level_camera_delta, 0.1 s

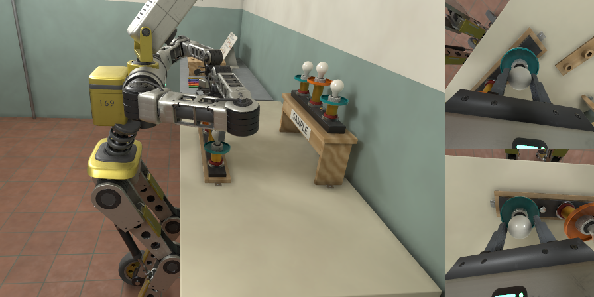R 15 469 1097, 0 100 0, -38 0 92, 56. L -19 469 1396, 0 100 0, 77 0 64, 43. Base. Camera 618, 3 43 90, 100 -7 0

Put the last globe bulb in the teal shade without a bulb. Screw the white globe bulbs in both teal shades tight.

R500499500500500500500 L500500499500500500494 B500500500
